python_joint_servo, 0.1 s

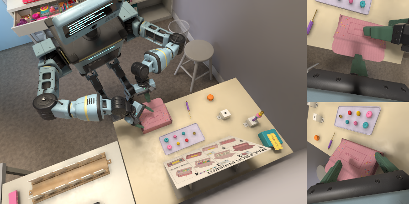R joints 134 23 -105 89 -86 46 52, 613 7 861, 29 48 -83, 32 -87 -38, 94. L joints 118 29 -77 110 -109 94 64, 527 78 873, 31 -7 -95, -25 -97 -1, 0. Torso joints 303. Base. Camera 983 -141 1752, -42 23 -87, 57 82 -6
right.servo_j([2.332, 0.395, -1.827, 1.560, -1.493, 0.797, 0.911])
right.gripper.move(0.094)
left.servo_j([2.052, 0.499, -1.343, 1.924, -1.897, 1.642, 1.120])
left.gripper.move(0.000)
torso.move(0.303)
base.move(0.000, 0.000, 0.000)

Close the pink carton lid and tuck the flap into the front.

right.servo_j([2.211, 0.322, -1.712, 1.339, -1.302, 0.836, 0.564])
left.servo_j([2.051, 0.499, -1.343, 1.924, -1.898, 1.641, 1.119])
